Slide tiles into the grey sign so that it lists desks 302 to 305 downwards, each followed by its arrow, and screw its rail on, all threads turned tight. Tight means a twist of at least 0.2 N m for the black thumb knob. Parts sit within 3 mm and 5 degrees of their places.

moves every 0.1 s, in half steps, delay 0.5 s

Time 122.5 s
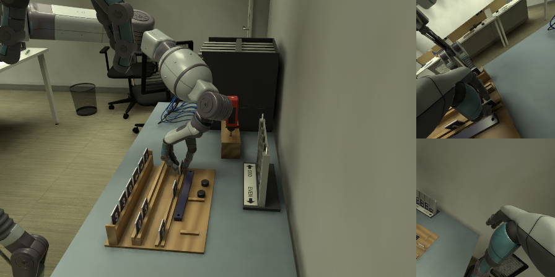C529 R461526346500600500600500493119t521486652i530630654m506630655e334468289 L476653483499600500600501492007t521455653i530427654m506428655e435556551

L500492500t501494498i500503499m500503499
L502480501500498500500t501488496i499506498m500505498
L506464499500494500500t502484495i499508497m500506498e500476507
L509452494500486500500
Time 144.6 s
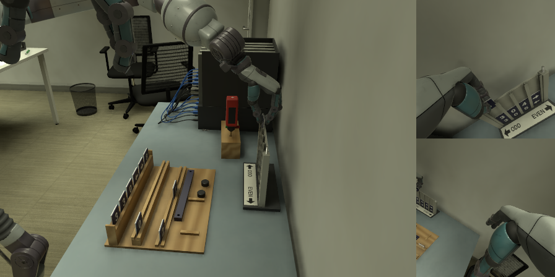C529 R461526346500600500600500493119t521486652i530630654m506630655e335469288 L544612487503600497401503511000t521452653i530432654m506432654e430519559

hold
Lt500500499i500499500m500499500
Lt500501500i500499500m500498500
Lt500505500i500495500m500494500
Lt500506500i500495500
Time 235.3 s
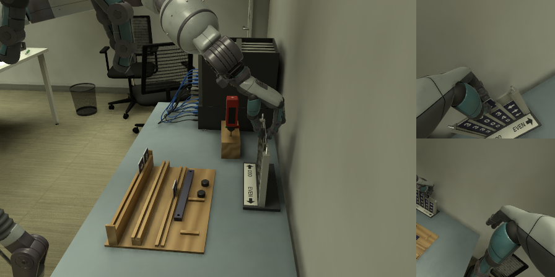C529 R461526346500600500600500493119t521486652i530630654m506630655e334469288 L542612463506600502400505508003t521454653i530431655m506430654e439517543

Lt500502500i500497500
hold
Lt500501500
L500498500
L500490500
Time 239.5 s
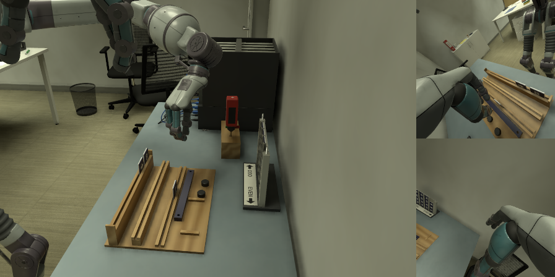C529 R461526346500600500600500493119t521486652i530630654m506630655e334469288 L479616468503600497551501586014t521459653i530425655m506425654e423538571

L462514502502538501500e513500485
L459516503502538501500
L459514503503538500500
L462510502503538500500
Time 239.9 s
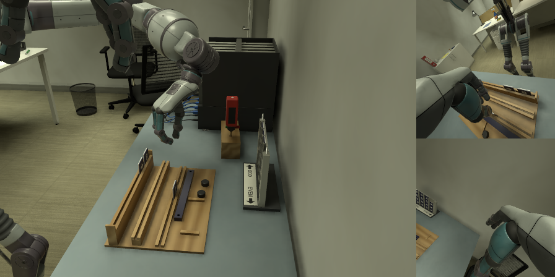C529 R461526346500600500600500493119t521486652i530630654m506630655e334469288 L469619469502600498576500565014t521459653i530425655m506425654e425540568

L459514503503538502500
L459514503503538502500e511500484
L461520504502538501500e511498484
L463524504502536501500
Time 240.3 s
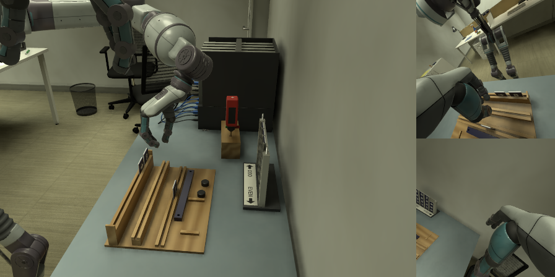C529 R461526346500600500600500493119t521486652i530630654m506630655e335469288 L462622470501600498590500544014t521459653i530425655m506425654e427541566

L466532503502530501500
L476532500502522501500
L486530500502512501500
L494524501
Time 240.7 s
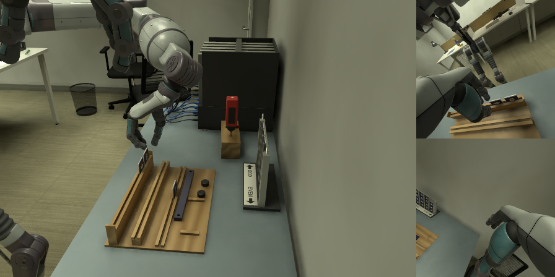C529 R461526346500600500600500493119t521486652i530630654m506630655e334469288 L452625470501600499599500514014t521459653i530425655m506425654e429541563

L499514502
L500506500500500500500
hold
hold
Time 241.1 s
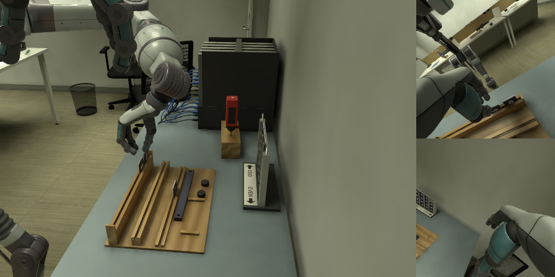C529 R461526346500600500600500493119t521486652i530630654m506630655e334469288 L445632471500600500600500493014t521459653i530425655m506425654e431544560

L500506500
L502514501
L502526501500502500500e504508491
L500534500e504508491
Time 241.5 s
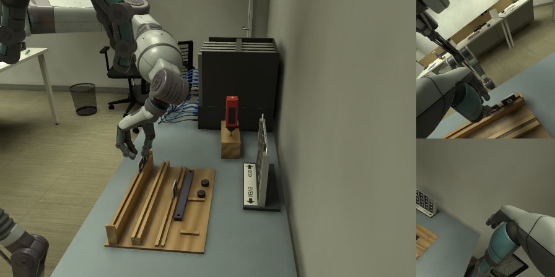C529 R461526346500600500600500493119t521486652i530630654m506630655e334469288 L445634471500600500600500492014t521459653i530425655m506425654e431545560

L500530500
L498524499t500499500i500501500m500502500
L500514500t500496500i500505500m500505500
L500506500m500505500
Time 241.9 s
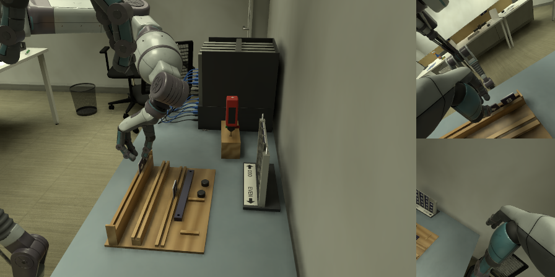C529 R461526346500600500600500493119t521486652i530630654m506630655e334469288 L445637471500600500600500492014t521459653i530425655m506425654e431547559

Lt500496500i500505500m500505500
Lt500496500i500505500m500505500
Li500505500m500505500
Lt500500499i500501500m500501500
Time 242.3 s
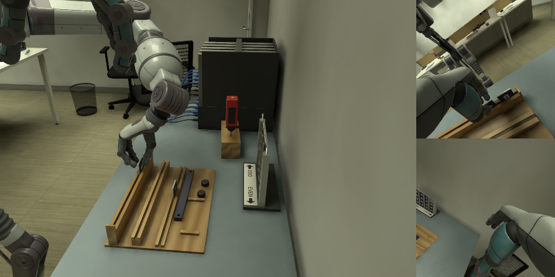C529 R461526346500600500600500493119t521486652i530630654m506630655e335468288 L445642471500600500600500492013t521459653i530425655m506426655e432548558

Lt501494498i500503498m500501499
L500492500t501489496i500506497m501502498
L501480498t501486496i500508497m501504498
L507464497500494500500m501504498
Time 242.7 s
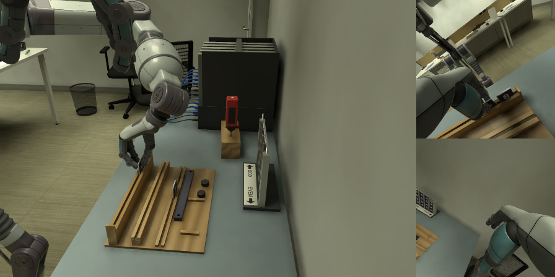C529 R461526346500600500600500493119t521486652i530630654m506630655e334468288 L445643471500600500600500492003t521455653i530432655m505432655e432549558

L514454498500486500500m500505497
L525454496500476500500i499508497e495478511
L535464493500468500500e495480511
L540472492497462500500t501488496m500505498e494488513
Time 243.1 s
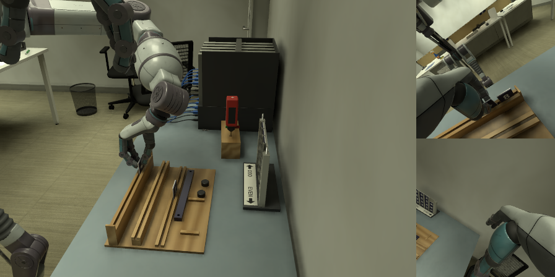C529 R461526346500600500600500493119t521486652i530630654m506630655e334468288 L445641471500600500600500492001t522453652i530433654m506432655e431548558

L540476492497462500500
L542478493498462499500
L540478492498462499500
L539480493497462500500
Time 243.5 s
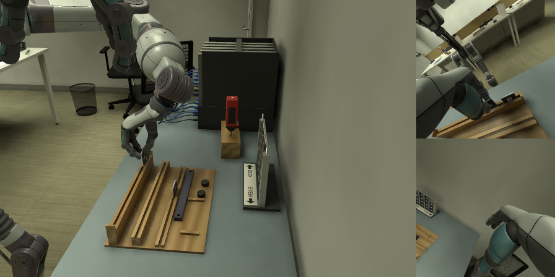C529 R460526346500600500600500493119t521486652i530630654m506630655e334468288 L450632470500600500600500508000t522453653i530432654m506432654e430544560

L540478492498462499500e493490510
L540480492498462499500e494486508
L540480492498462499500
L539482493497462500500
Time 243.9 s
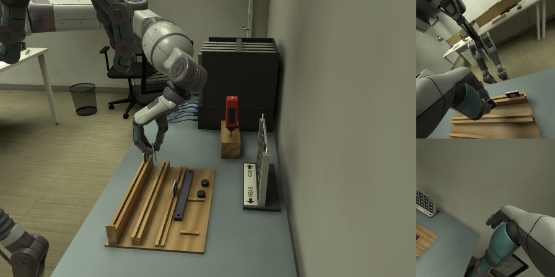C529 R461526346500600500600500493119t521486652i530630654m506630655e334469288 L459627468500600499593500536000t521453653i530432654m505433654e429543563

L540480492498462499500
L539480490498462499500e494490508
L540478492498462499500e494486508
L539478493498462499500e494488508
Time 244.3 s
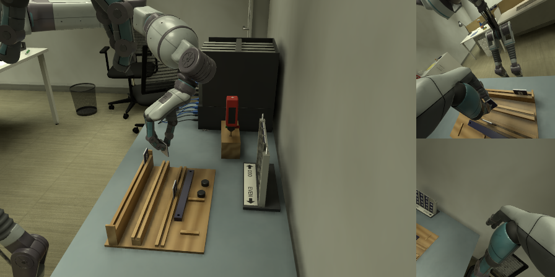C529 R461526346500600500600500493119t521486652i530630654m506630655e334469288 L468622466500600499579500561000t521453653i530432654m505433654e427541565

L539478490498462499500e490490510
L539480490498462499500e491490509
L540480492498464499500e495486507
L539482493498464499500e495486507
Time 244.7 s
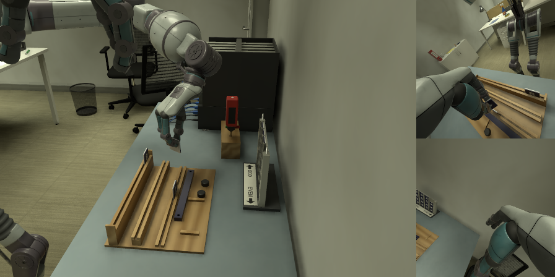C529 R461526346500600500600500493119t521486652i530630654m506630655e334469288 L475619464500600499562501579000t521453653i530432654m505433654e426540566

L540478492498462499500e495484507
L540476492498462499500e493480507
L537482492498462499500e499482502
L540478492497462498500e495476504
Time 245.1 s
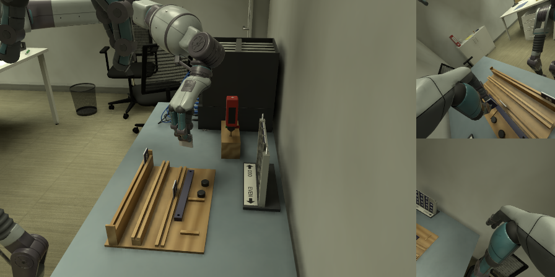C529 R461526346500600500600500493119t521486652i530630654m506630655e335468288 L485613462501600498534501594000t521453653i530432654m505433654e425537568

L539482490498462499500
L540478492500462497500
L539482490498462499500
L539480490498462499500
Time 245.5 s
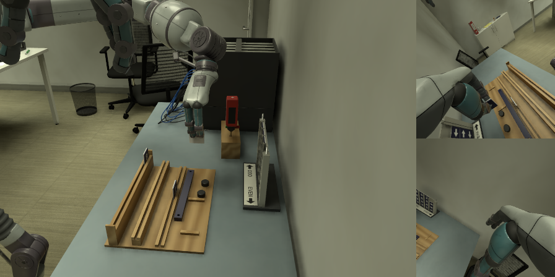C529 R461526346500600500600500493119t521486652i530630654m506630655e335469288 L493610461501600498510502600000t521453653i530432654m505433654e425534568

L539482490498462499500e508462486
L539484490500462497500e507454483
L540486492501462498500e511458478
L540486492501464498500e510456475
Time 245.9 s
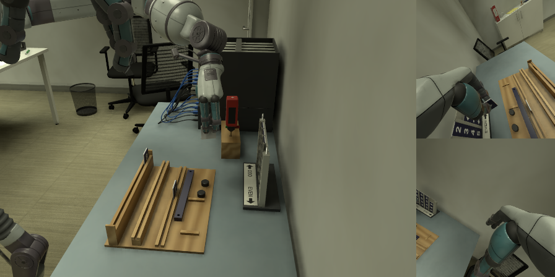C529 R461526346500600500600500493119t521486652i530630654m506630655e334468289 L501605459502600498481503598000t521453653i530432654m505433654e425529568

L539494490500464500500e511454471
L541492490498462499500
L539498490500462497500
L537502492501462498500
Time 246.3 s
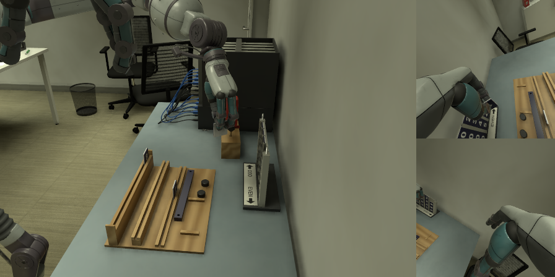C529 R461525346500600500600500493119t521486652i530630654m506630655e334469288 L511600457503600498451503587000t521453653i530432654m505433654e427519564

L539498490501462498500
L539500490500462500500e517494468
L540502492498462499500e518512474
L542504493501460498500
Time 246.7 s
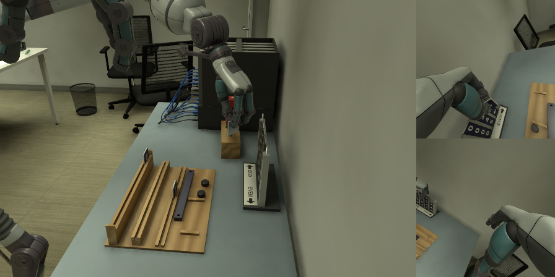C529 R461526346500600500600500493119t521486652i530630654m506630655e334468289 L519599455503600498431503573000t521453653i530432654m505433654e429512559

L541500490501462498500
L539506490501462498500
L537510489501462498500
L533512491501468498500e522504454
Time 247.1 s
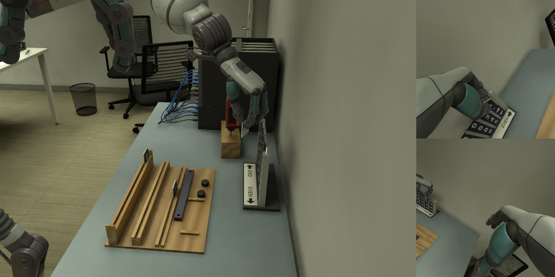C529 R461526346500600500600500493119t521486652i530630654m506630655e334468289 L527599453503600498414504551000t521453653i530432654m505433654e432508551

L527518492500474500500e519504459
L517522497500482500500e513510475
L508524499e509510484
L503518500501498498500
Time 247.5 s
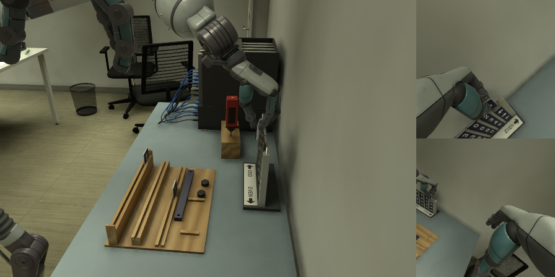C529 R461526346500600500600500493119t521486652i530630654m506630655e335468289 L536600451504600499403504524000t521453653i530432654m505433654e437509543

L500510500
hold
hold
L499504502500502500500
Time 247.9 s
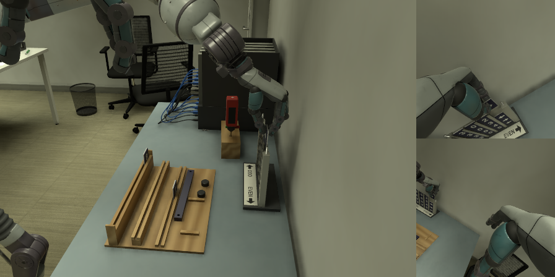C529 R461526346500600500600500493119t521486652i530630654m506630655e334469288 L541604450504600499400504507000t521453653i530432654m505433654e441511535

L499508504500504500500
L500512503
L502512501
L500514500
L500516500
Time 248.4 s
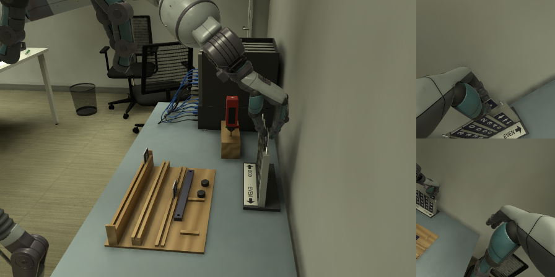C529 R461526346500600500600500493119t521486652i530630654m506630655e334469288 L541605450504600500400504507000t521453653i530432654m505433654e441511534

L500518500
L500516500
L500514500
L500510500
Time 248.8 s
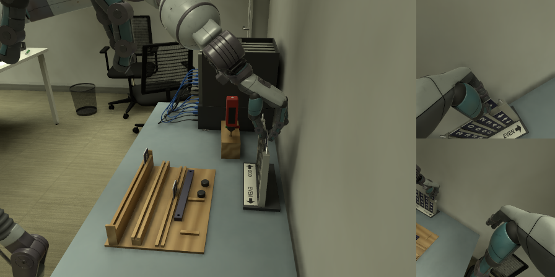C529 R461526346500600500600500493119t521486652i530630654m506630655e334469288 L541608450504600500400504509000t521453653i530432654m505433654e442513535

hold
hold
hold
Lt500494498i500504498m500502499
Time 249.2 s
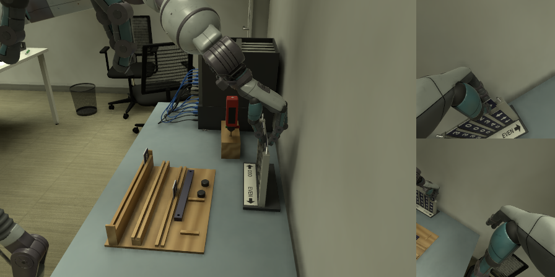C529 R461526346500600500600500493119t521486652i530630654m506630655e334469288 L541611450504600500400504509000t521453653i530432654m505433654e442516535

L500502500t500499500i500501500m500501500
Lt500501500i500499500m500499500
hold
Lt500501500i500499500m500499500
Li500499500m500498500
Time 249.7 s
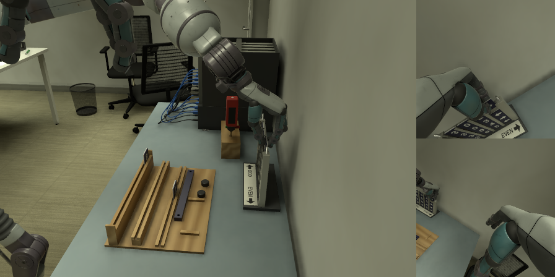C529 R461526346500600500600500493119t521486652i530630654m506630655e334469288 L541612450504600500400504509000t521453653i530432654m505433654e442516535

Lt500505500i500494500m500495500
Lt500509500i500491500m500490500
Lt500512500i500488500m500488500
Lt500510500i500490500m500490500
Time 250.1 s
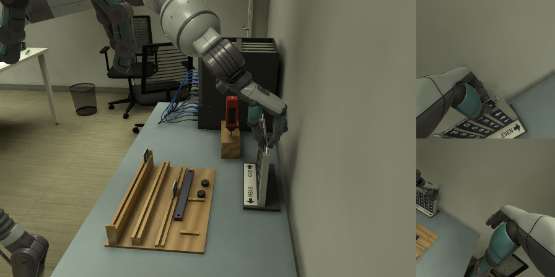C529 R461526346500600500600500493119t521486652i530630654m506630655e334469288 L541613450504600500400504509004t521455653i530431655m505431655e442516535

Lt500505500
hold
hold
hold
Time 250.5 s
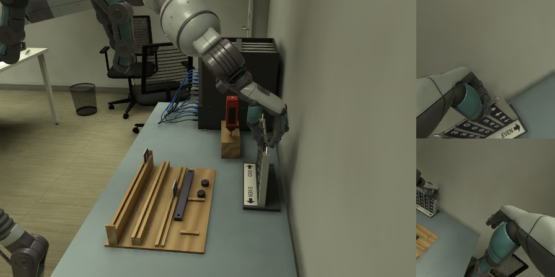C529 R461526346500600500600500493119t521486652i530630654m506630655e334469288 L541613450504600500400504509017t521461653i530424655m505424655e442516535

hold
hold
L500494500
L500484500
L492472504e493478507
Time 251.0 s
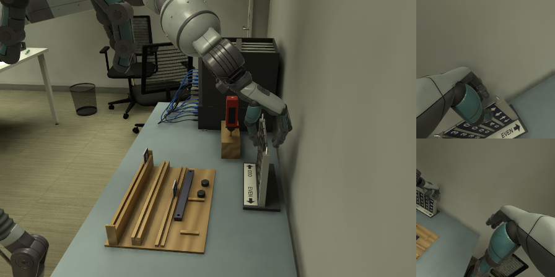C529 R461526346500600500600500493119t521486652i530630654m506630655e334469288 L541613450504600500400504509032t521468653i530416655m505416655e442516535

L480462511e485466518
L456466521500500503500
L428484533501500506500
L412508541500500507500e467490565
L412530546500500510500e466494562
L415552541500502510500e473516556
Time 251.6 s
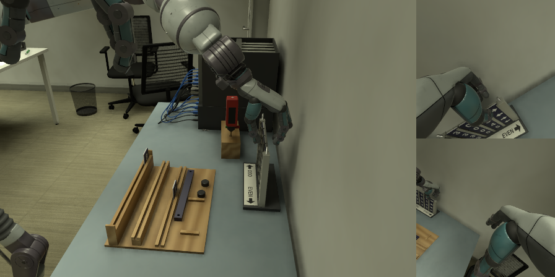C529 R461526346500600500600500493119t521486652i530630654m506630655e334468288 L541609451504600500400504509032t521468653i530416655m505416655e442514535

L420562537501502508500e475546560
L423574536501500508500e477558557
L429574535500500507500e479546544
L430576534500500507500e480538539
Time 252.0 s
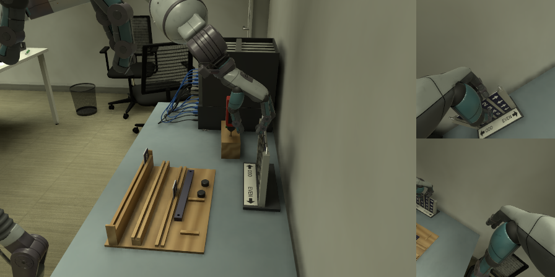C529 R461526346500600500600500494119t521486652i530630654m506630655e335469288 L525607458501600500400501509032t521468653i530416655m505416655e434509549

L431576532501500506500e481536533
L431580532501500506500e481544533
L438576530501500506500e475562539
L446578525501500506500e479568534
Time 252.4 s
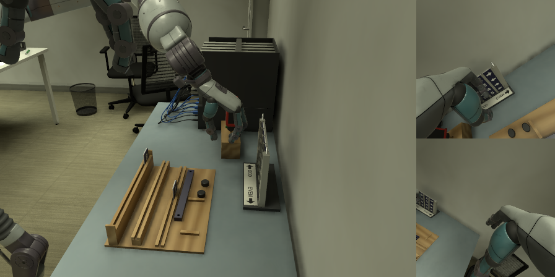C529 R461526346500600500600500493119t521486652i530630654m506630655e334468288 L508620466496600501401496509032t521468653i530416655m505416655e429519561

L462566520499500504500e486548520
L475552512e495530507
L488534504
L497520500
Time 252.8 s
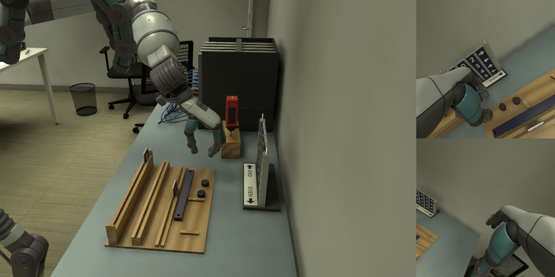C529 R461526346500600500600500494119t521486652i530630654m506630655e334469288 L493636473492600501401492509032t521468653i530416655m505416655e424529569

hold
hold
L500500500
hold
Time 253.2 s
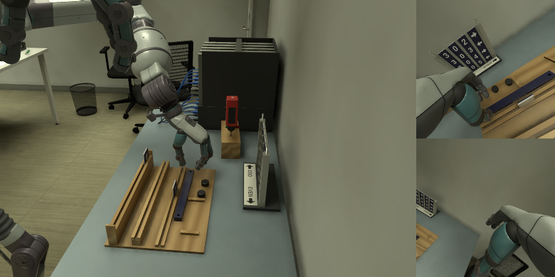C529 R461526346500600500600500494119t521486652i530630654m506630655e334469288 L485650477490599501401490509032t521468653i530416655m505416655e422537572

L500504497
L500510497
L498518496500498497500
L498526496
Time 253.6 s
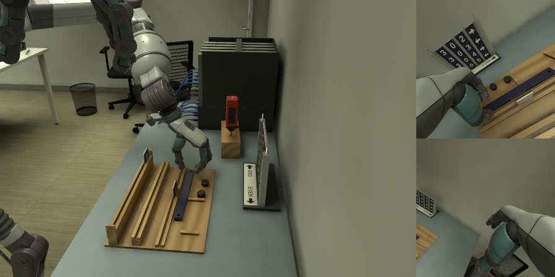C529 R461526346500600500600500493119t521486652i530630654m506630655e334469288 L485651477490599501401489509032t521468653i530416655m505416655e422538571

L498528499
L500522500
L500514500e503502495
hold
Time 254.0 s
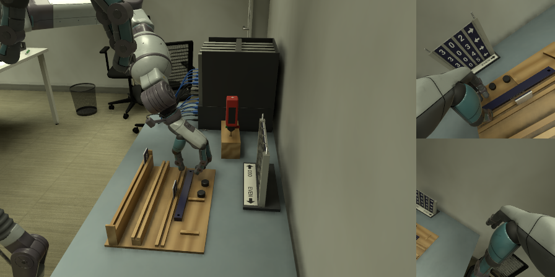C529 R461526346500600500600500493119t521486652i530630654m506630655e334469288 L485653476490599501401490509032t521468653i530416655m505416655e423539571

hold
hold
Lt500497500i500503500m500504500
Lt500495500i500505500m500505500
